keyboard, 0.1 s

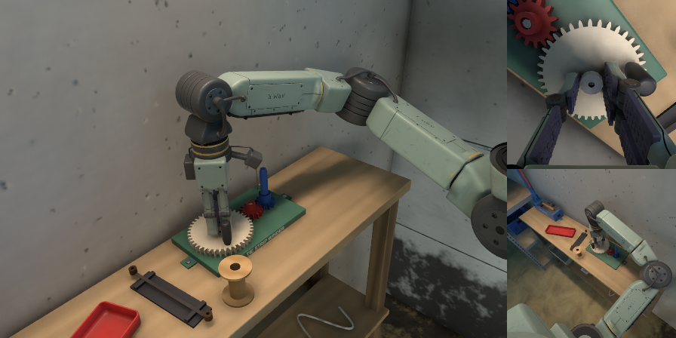R -94 499 636, 0 100 0, 2 0 -100, 27. Camera 552, -3 53 85, 100 6 0

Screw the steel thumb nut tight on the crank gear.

> x15
